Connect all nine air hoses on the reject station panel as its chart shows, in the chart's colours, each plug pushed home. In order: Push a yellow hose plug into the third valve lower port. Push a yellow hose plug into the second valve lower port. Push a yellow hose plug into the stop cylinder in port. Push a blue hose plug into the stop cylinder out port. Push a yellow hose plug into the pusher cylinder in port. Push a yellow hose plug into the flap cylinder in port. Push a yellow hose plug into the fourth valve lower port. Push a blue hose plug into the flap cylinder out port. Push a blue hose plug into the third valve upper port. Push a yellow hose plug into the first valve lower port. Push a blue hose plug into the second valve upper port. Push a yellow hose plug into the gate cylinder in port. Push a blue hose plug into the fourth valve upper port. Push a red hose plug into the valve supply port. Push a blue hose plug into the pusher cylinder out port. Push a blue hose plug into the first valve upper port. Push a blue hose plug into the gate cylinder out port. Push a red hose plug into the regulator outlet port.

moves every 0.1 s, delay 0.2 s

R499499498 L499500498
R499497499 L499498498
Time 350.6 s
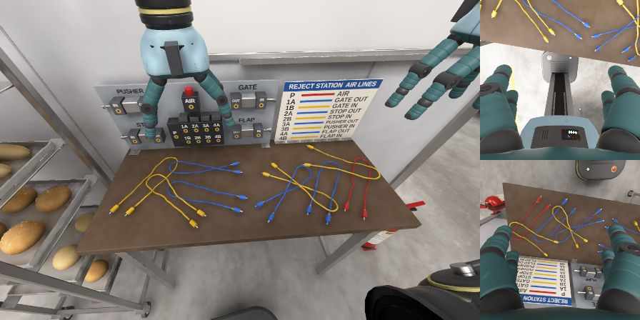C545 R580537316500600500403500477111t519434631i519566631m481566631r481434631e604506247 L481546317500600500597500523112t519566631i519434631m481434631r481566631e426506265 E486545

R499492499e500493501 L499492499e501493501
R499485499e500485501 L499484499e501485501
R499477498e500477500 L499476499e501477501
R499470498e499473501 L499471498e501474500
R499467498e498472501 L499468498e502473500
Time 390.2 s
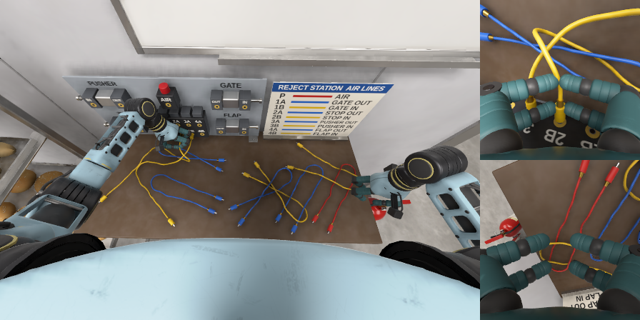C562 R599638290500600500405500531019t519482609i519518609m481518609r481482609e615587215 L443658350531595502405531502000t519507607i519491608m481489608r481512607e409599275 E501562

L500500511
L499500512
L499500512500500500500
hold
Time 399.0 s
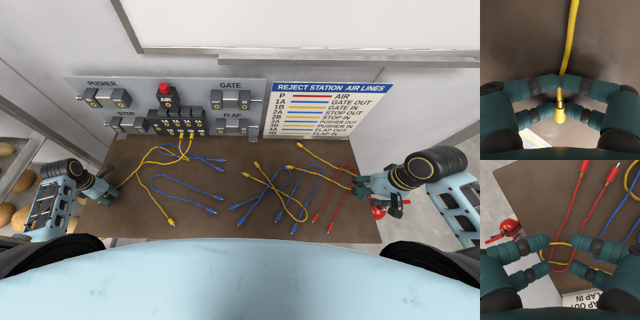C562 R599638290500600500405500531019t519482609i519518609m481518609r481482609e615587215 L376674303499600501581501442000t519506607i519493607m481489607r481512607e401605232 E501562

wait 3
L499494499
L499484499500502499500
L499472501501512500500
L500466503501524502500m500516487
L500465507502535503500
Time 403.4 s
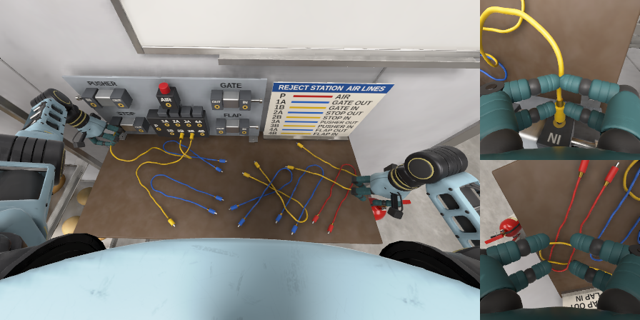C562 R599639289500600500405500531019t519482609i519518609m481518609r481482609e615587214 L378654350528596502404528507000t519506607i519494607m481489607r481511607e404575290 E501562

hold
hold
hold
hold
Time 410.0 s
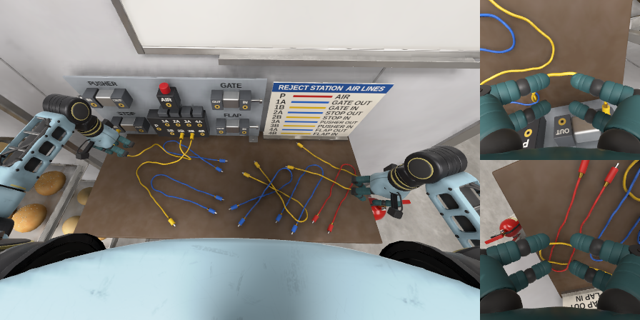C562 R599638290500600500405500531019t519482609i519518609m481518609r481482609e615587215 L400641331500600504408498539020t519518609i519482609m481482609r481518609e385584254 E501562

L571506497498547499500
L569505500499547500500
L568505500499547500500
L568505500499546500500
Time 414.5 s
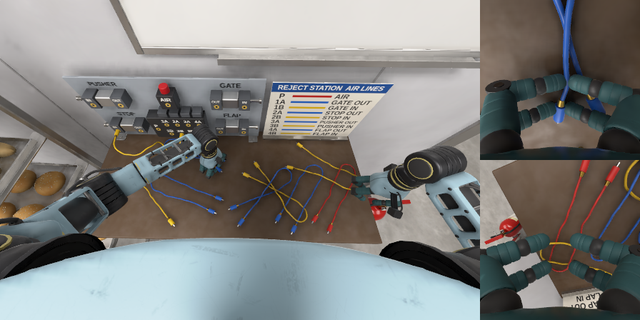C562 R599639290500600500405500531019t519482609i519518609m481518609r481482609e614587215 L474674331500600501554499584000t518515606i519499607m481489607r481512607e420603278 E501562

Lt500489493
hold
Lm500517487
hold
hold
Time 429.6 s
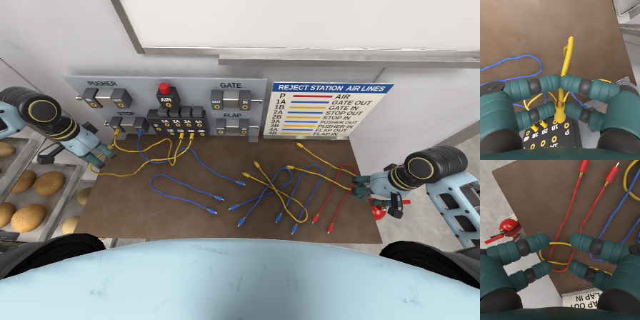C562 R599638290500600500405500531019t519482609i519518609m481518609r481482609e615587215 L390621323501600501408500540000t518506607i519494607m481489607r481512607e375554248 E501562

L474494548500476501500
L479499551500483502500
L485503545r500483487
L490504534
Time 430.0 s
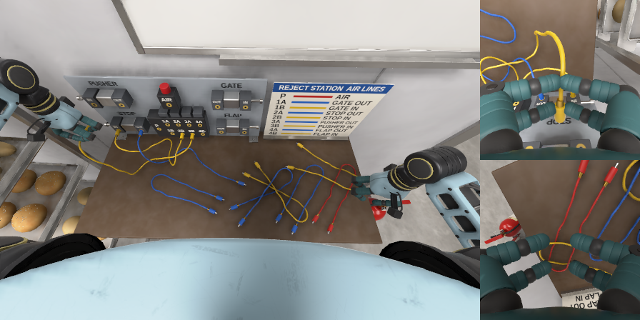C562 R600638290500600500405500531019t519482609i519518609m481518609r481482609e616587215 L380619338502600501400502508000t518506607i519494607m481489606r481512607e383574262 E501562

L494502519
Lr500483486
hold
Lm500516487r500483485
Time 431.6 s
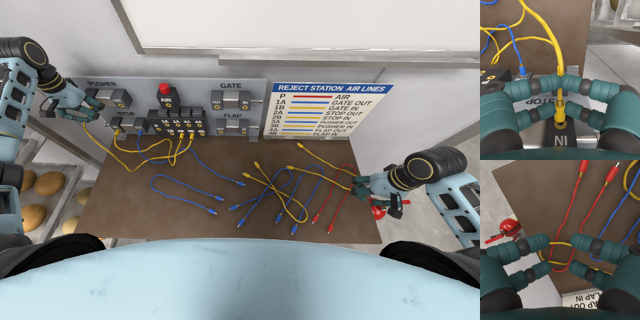C562 R599639290500600500405500531019t519482609i519518609m481518609r481482609e615587215 L377619351500600501400500504000t518506607i519494607m481489606r481512608e390575275 E501562

L501501507
L501501509
L501501510
L501501511
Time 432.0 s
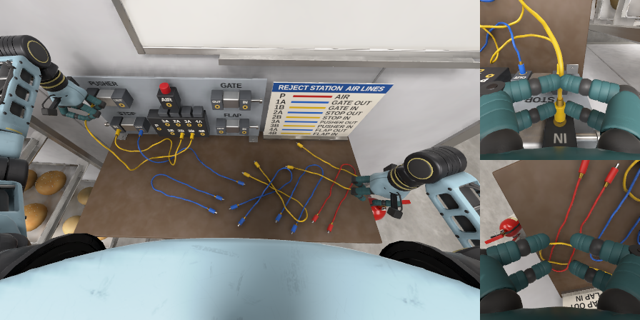C562 R599638290500600500405500531019t519482609i519518609m481518609r481482609e615587216 L377619353500600501400500504000t518506607i519494607m481489606r481512608e391575279 E501562

L501502512
hold
L501502508
hold
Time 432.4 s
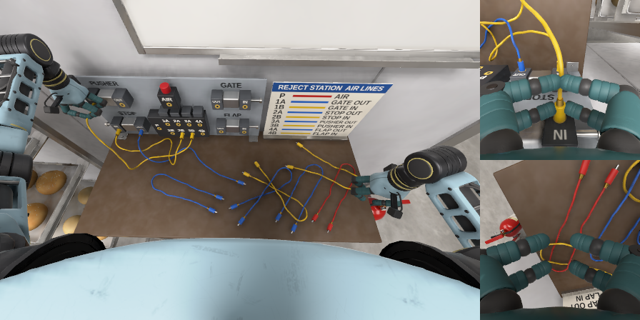C561 R599638290500600501405500531019t519482609i519518609m481518609r481482609e615587216 L377619355500600501400500504000t518506607i519494607m481489606r481512608e393574281 E501562

hold
hold
L501502505
L501501502
L501501500
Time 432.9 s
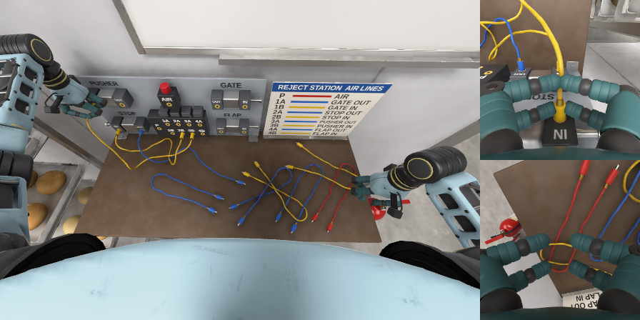C561 R599638290500600501405500531019t519482609i519518609m481518609r481482609e615587217 L377619355499600502400499504000t518506607i519494607m481489606r481512608e392575281 E501562

L501501499499500500500
L501501499
Lt500490492m500516488
Lt500495495i500509492m500511492r500488490
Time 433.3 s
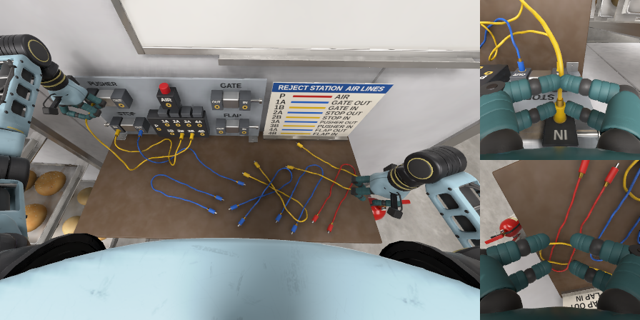C562 R599639290500600500405500531019t519482609i519518609m481518609r481482609e615587215 L377619353499600502400499503000t518506607i519494607m481489606r481512608e391575278 E501562

Lt500504500i500498499m500501499r500498497
Lt500511502i500489502m500494502r500505501
Lt500512503i500487503m500493503r500506501
Lt500510502i500487503m500492504r500506502
Lt500504501i500494501m500496502r500504501
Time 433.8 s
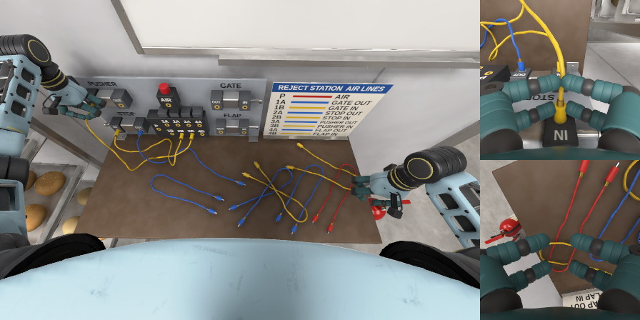C562 R599639290500600500405500531019t519482609i519518609m481518609r481482609e615587215 L377619353500600501400500503012t518515609i519487608m481485608r481516608e392575278 E501562

Li500499500m500499500r500501500
Lt500499500
hold
hold
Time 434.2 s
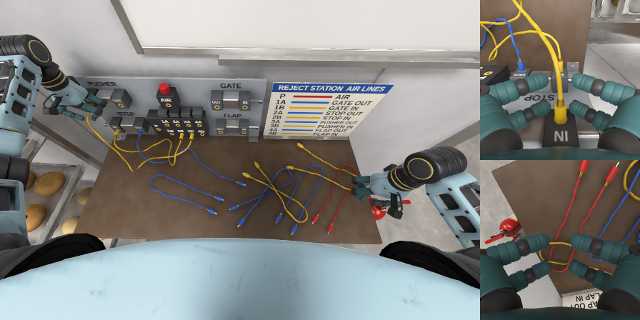C562 R599639289500600500405500531019t519482609i519518609m481518609r481482609e615587214 L378619353500600501400500504022t518519610i519481609m481481609r481519609e392575278 E501562

hold
L500490495
L501480490
L506472476
L513472462500499500500
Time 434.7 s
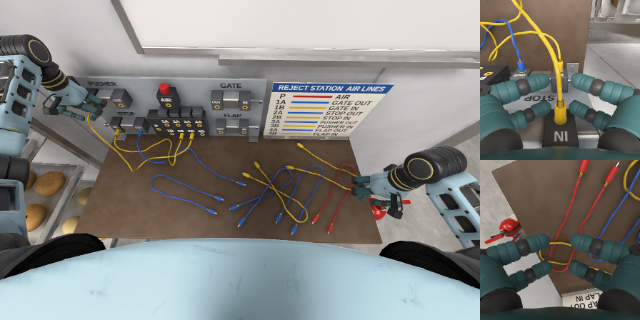C562 R599639289500600500405500531019t519482609i519518609m481518609r481482609e615587214 L378618352499600501400499504020t518518609i519482609m481482609r481519609e390574276 E501562

L522482447500497500500e468486448
L531494438500495499500e465471437
L541506435499493498500e469456439
L551512440498491498500e478442453
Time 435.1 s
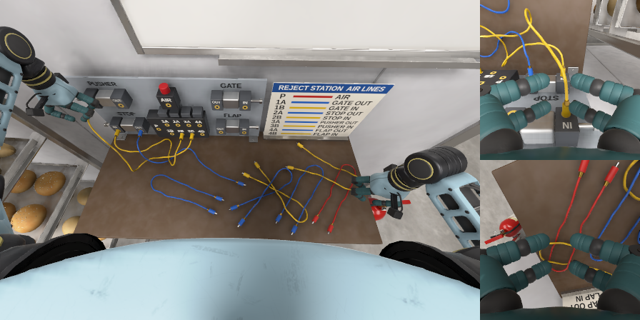C562 R599638289500600500405500531019t519482609i519518609m481518609r481482609e615587214 L384610337498600503400498500020t518518609i519482609m481482609r481518609e381570260 E501562

L562517453498490498500e489458474
L570520465498488497500
L574523478498487497500
L575523488498486497500
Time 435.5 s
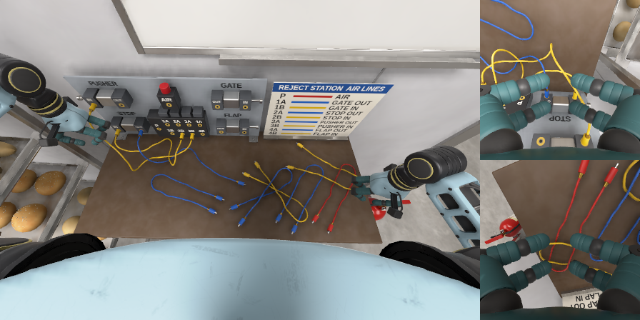C562 R599638290500600500405500531019t519482609i519518609m481518609r481482609e615587215 L403615320497600502401498489020t518518609i519482609m481482609r481518609e375556249 E501562

L576523494499486498500
L576523496500486499500
L577523495500486499500e536551533
L577523495500486499500e537540534
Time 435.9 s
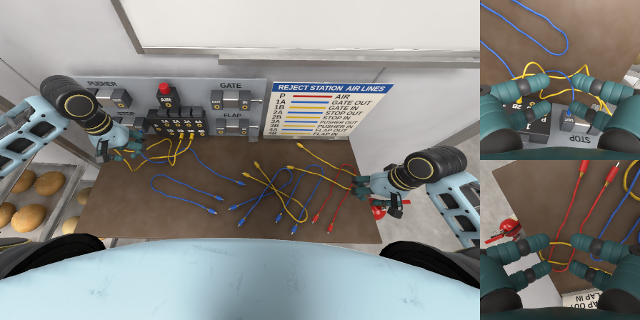C562 R599638290500600500405500531019t519482609i519518609m481518609r481482609e615587215 L425622317499600500403499474020t518518609i519482609m481482609r481518609e383578257 E501562

L577522494500487499500e538530536
L575522494500487499500e542527535
L575522494501488499500e543522534
L574521493501489499500e547520531
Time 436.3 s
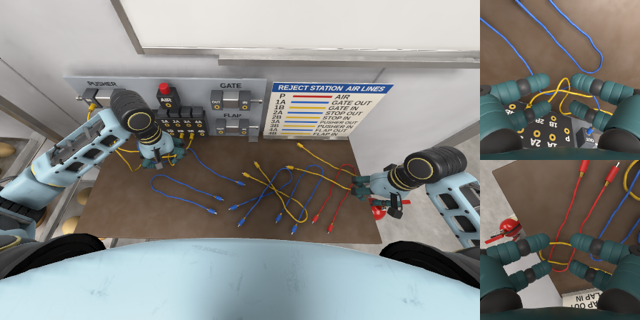C562 R599639290500600500405500531019t519482609i519518609m481518609r481482609e615587215 L452630315499600500409499459020t518518609i519482609m481482609r481518609e396591269 E501562

L569517490501491499500
L561512488500493498500e543513520
L548507488e531505517
L534503489e522501513
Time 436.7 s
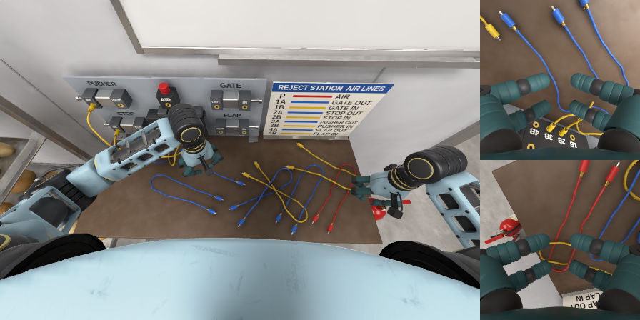C562 R599638290500600500405500531019t519482609i519518609m481518609r481482609e615587215 L477637313499600500415499447020t518518609i519482609m481482609r481518609e413598279 E501562

L518501492500499499500
hold
hold
hold
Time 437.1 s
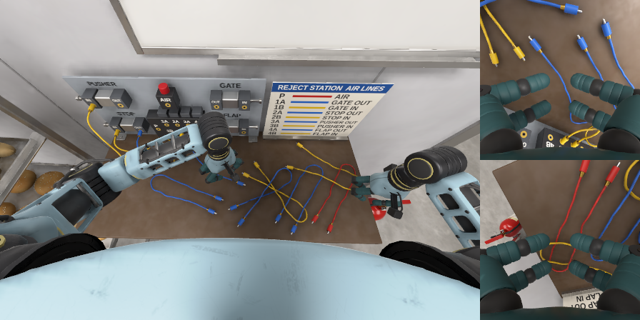C562 R599639290500600500405500531019t519482609i519518609m481518609r481482609e615587215 L488639310500600500417500445020t518518609i519482609m481482609r481518609e419598282 E501562

hold
hold
B500499500
B500492500
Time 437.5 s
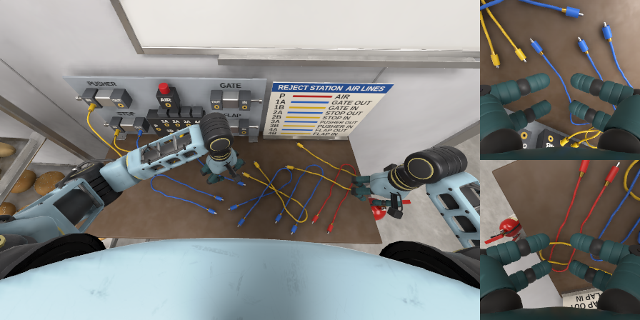C562 R599639290500600500405500531019t519482609i519518609m481518609r481482609e615587215 L489639310500600500417500445020t518518609i519482609m481482609r481518609e419598282 E501562

B500479500
B500465500
B499455500
B499451500
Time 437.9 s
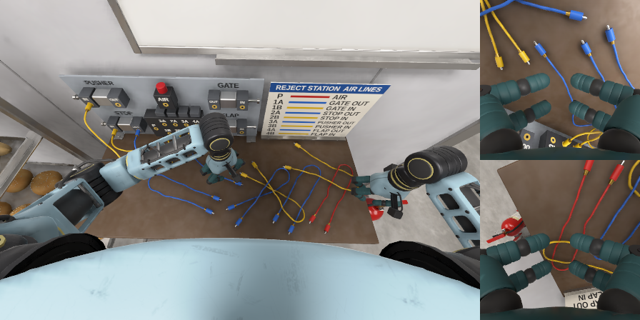C562 R600638290501600500405501531019t519482609i519518609m481518609r481482609e618587215 L490639310501600500417501445020t518518609i519482609m481482609r481518609e421598282 E501562

B499453500
B500462500
B500475500
hold
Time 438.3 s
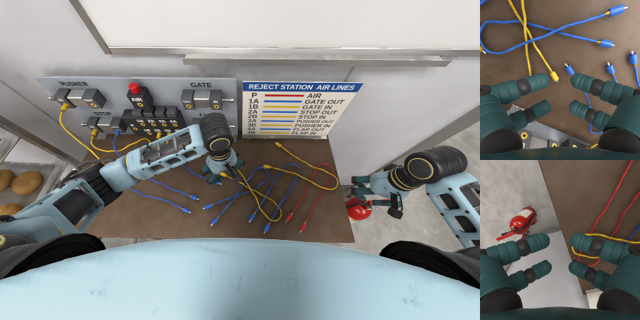C562 R598639290499600500405499531019t519482609i519518609m481518609r481482609e611587215 L487638310499600500417499445020t518518609i519482609m481482609r481518609e414598283 E501562

hold
hold
hold
hold
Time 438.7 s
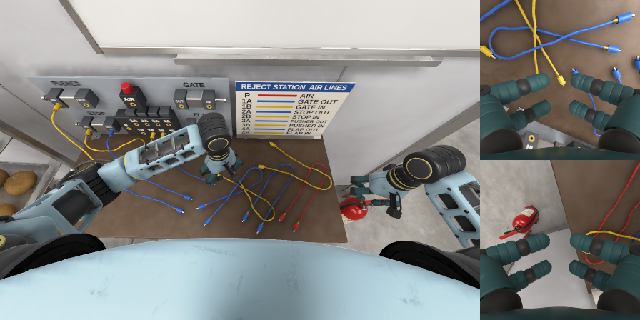C562 R599638290500600500405500531019t519482609i519518609m481518609r481482609e616587215 L488639310500600500417500445020t518518609i519482609m481482609r481518609e419598282 E501562

hold
hold
hold
hold
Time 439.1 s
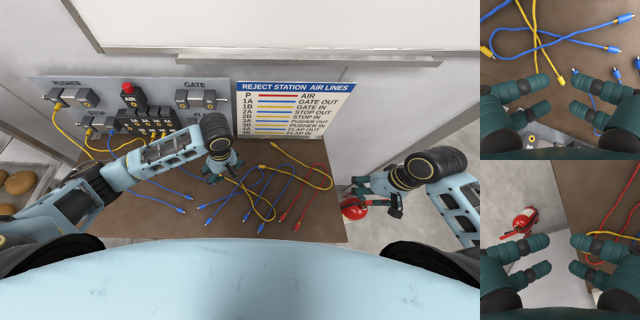C562 R599639290500600500405500531019t519482609i519518609m481518609r481482609e614587215 L488639310500600500417500445020t518518609i519482609m481482609r481518609e418598282 E501562

hold
hold
L500504505
L499509513
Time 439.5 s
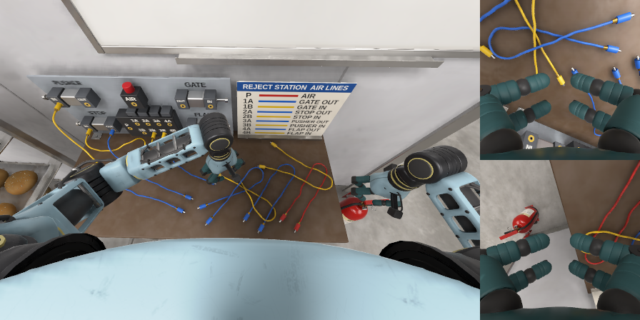C562 R599639290500600500405500531019t519482609i519518609m481518609r481482609e615587215 L489639310500600500417500445020t518518609i519482609m481482609r481518609e419598282 E501562

L498517524
L498523533
L498530540
L499535544
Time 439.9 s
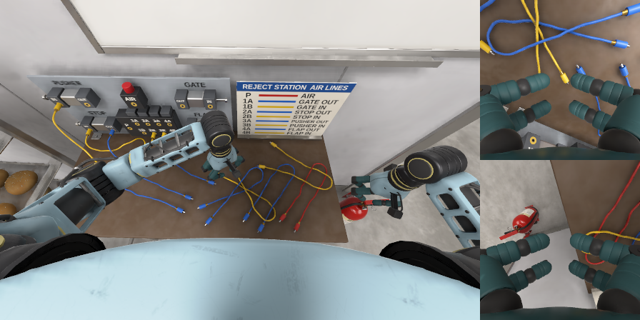C562 R599639290500600500405500531019t519482609i519518609m481518609r481482609e615587215 L488645319500600499417499445020t518518609i519482609m481482609r481518609e420598284 E501562

L499536542
L499534536
L498528526502501500500
L498521517
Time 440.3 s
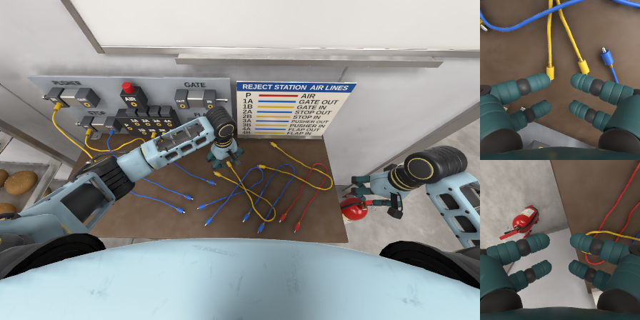C562 R599639290500600500405500531019t519482609i519518609m481518609r481482609e615587214 L488656331500600498417499445020t518518609i519482609m481482609r481518609e427597287 E501562

L499513509
L499506503
hold
hold
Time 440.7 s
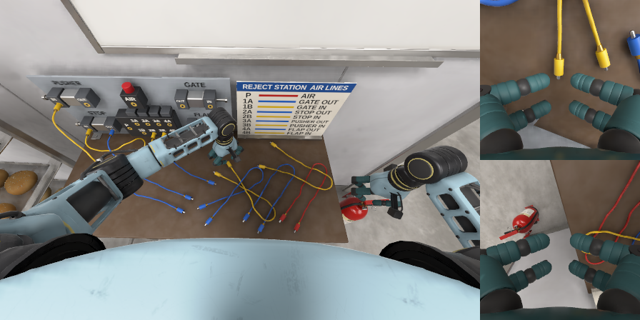C562 R599639289500600500405500531019t519482609i519518609m481518609r481482609e615587214 L488662336499600500416499445020t518518609i519482609m481482609r481518609e430598287 E501562

hold
L505504491
L510510482500501499500
L514518477
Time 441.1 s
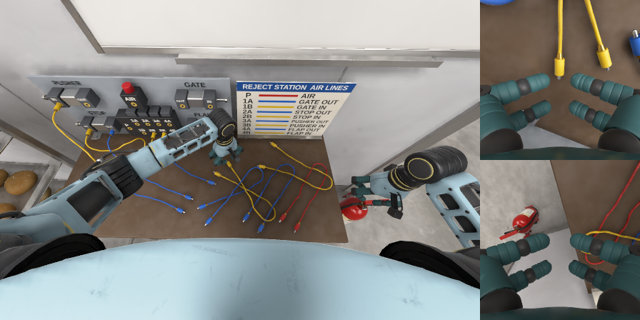C562 R599639290500600500405500531019t519482609i519518609m481518609r481482609e615587214 L488662336500600500416500445020t518518609i519482609m481482609r481518609e430598287 E501562

L514525477500502499500
L510528484
L505527491
L500518496
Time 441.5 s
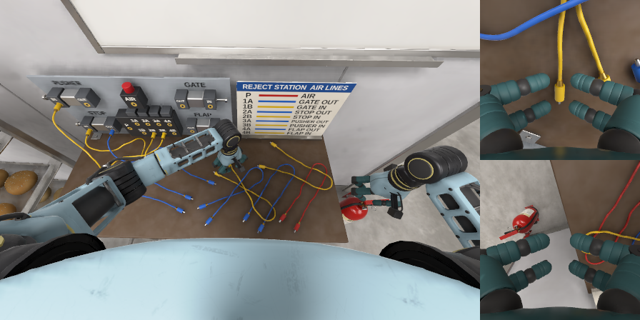C562 R599639290500600500405500531019t519482609i519518609m481518609r481482609e615587215 L493670329500600500415500447020t518518609i519482609m481482609r481518609e432601284 E501562

hold
Lt500495501i500505501m500504501r500496501
Lt500496501i500504501m500504501
L499504499t500496501i500504501m500504501r500496501
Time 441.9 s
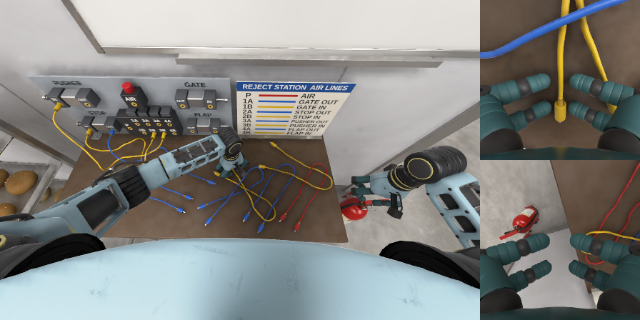C562 R599639290500600500405500531019t519482609i519518609m481518609r481482609e615587215 L494673328501600500415501447017t518516608i519483608m481483608r481517608e433602284 E501562

Lt500496501i500504501m500504501r500496501
Lt500496501i500504501m500502501r500501501
Lt500496501i500504501m500499501
Lt500496501i500504501
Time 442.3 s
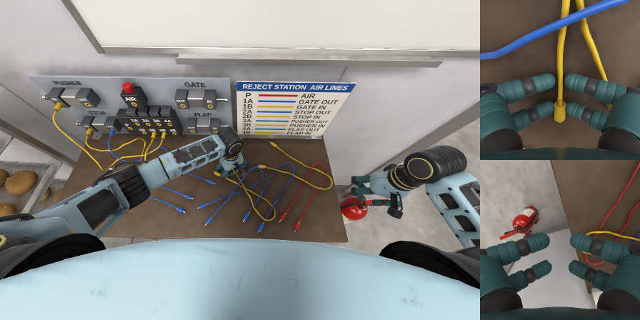C562 R599639290500600500405500531019t519482609i519518609m481518609r481482609e615587215 L494673328501600500415501447004t518510608i519489609m481487608r481514608e433602284 E501562

Lt500496501i500504501
Lt500500501i500500501m500500501
Lt500496497i500508495m500508496r500492496
Lt500491493i500514488m500515489r500485489
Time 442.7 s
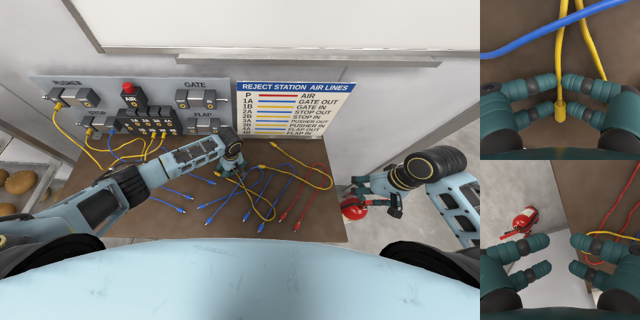C562 R599639290500600500405500531019t519482609i519518609m481518609r481482609e615587215 L494673328501600500415501447002t518508609i519490609m481486609r481515609e433602284 E501562

Lt500488489i500519483m500519484r500481484
Lt500489491r500483486
Li500517485m500516486
Li500517486m500516487
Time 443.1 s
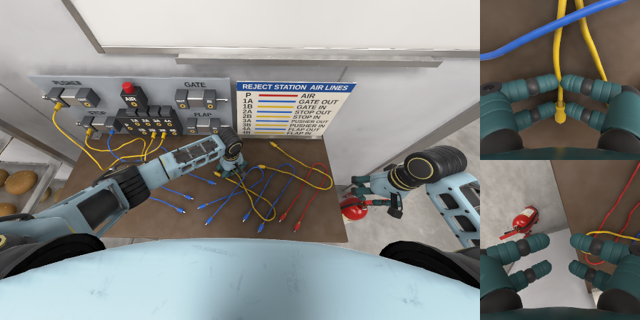C562 R599639290500600500405500531019t519482609i519518609m481518609r481482609e615587215 L494674328501600500415501447000t518507607i519492607m481489607r481512607e433602284 E501562

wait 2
L498494499
L498484499500501500500
L496468499501506500500
L493456498501513500500
